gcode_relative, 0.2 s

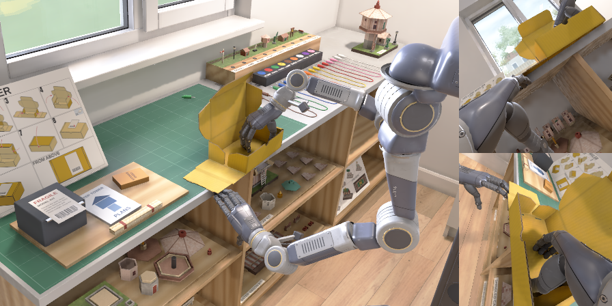R 569 -36 777, 2 0 -100, 49 87 1, 57, tips 15 11 124, 21 83 125, 4 83 126, -12 79 122, -28 81 109. L 489 200 671, 79 -22 -57, -55 15 -82, 96, tips 15 29 113, 21 -122 114, 4 -123 114, -12 -122 111, -29 -119 90. Base. Camera -198 1167 1572, 51 -70 -50, -78 -62 6

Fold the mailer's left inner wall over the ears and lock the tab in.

T1 G91 G1 X0.0 Y0.0 Z0.0 A0.0 B0.0 C0.0 S68.6
T1 M100 (middle) 0.1 -1.0 -0.1
T2 G91 G1 X-1.6 Y6.5 Z29.8 A0.1 B0.8 C-3.8 S96.0
T2 M100 (thumb) 0.0 -9.3 4.3
T2 M100 (index) -1.0 5.3 2.1
T2 M100 (middle) 0.0 2.2 0.1
T2 M100 (ring) 0.1 2.3 2.7
T2 M100 (little) 1.0 3.8 3.8
